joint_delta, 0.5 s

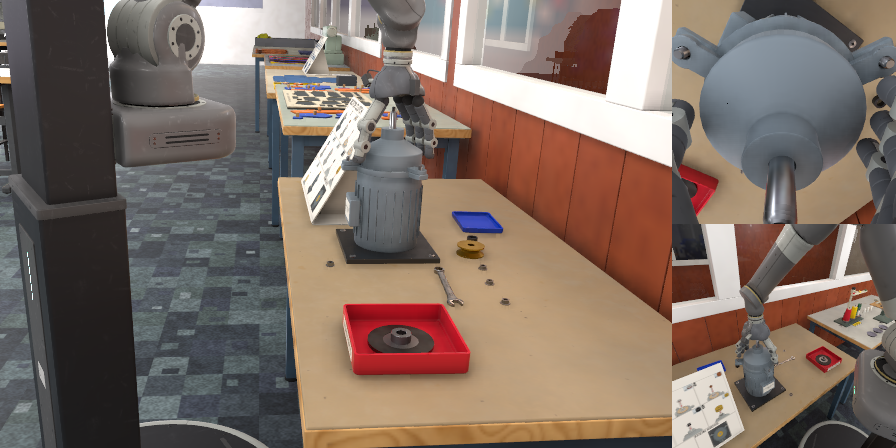R joints -22 31 -26 111 5 50 -29, 564 3 223, 0 -1 -100, 100 2 0, 150, tips 0 -88 176, 30 83 179, 0 86 178, -30 81 179. Torso joints 762. Base. Camera -317 -1035 488, 55 77 -31, 82 -57 4

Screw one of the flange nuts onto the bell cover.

R497492497499492510501502t500499500i500504500m500502500r500505499 B500500500
